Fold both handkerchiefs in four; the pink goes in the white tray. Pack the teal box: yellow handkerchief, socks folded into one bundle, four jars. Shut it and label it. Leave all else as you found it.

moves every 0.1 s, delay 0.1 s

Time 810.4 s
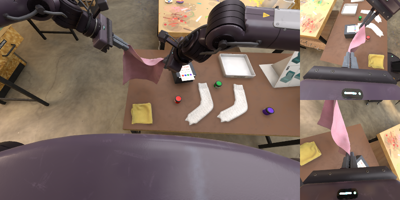C563 R519599349474580554535456583002e606528290 L477589355565573521511519402002e382531281

R508495489500494489500 L498510483500500499500
R508495488499494489500 L498510483
R509495489499495489500 L498511484
R509495489500495489500 L498511484501499500500
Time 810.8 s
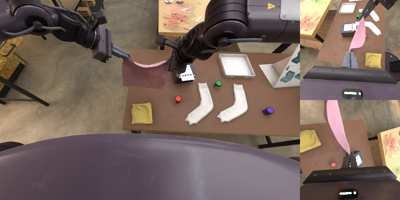C563 R522597344483584551520452585002e604523290 L476594348566572522511519402002e379535277

R507496491500496492500 L499508487
L499503493500500499500
hold
R501500500500500500500
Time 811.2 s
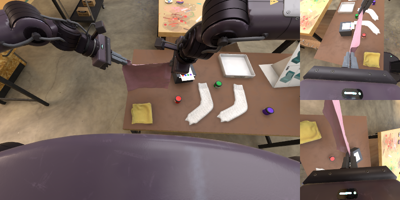C563 R524596342487585551513451586002e603521290 L476596345566571522512519403002e378537274

hold
hold
hold
R500499497
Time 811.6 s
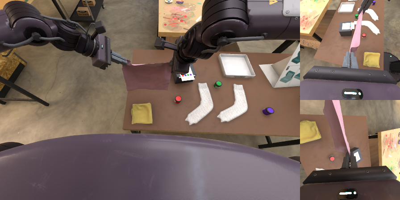C563 R524596342488585551513451586002e603521290 L476596345566572522512519403002e378537274

hold
hold
hold
R501499499
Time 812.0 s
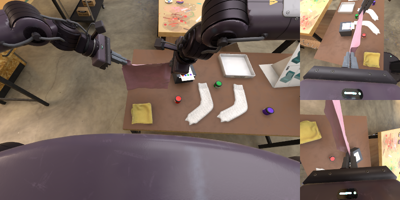C563 R524596342487585551513451586002e602521290 L476596345566572522512519403002e378537274

hold
hold
hold
hold
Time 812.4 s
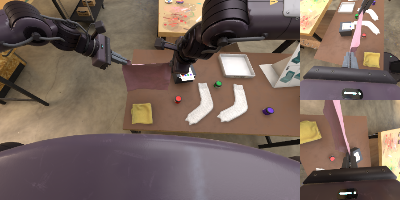C563 R524596342487585551513451586002e603521290 L476596345566572522512519403002e378537274

hold
hold
hold
hold
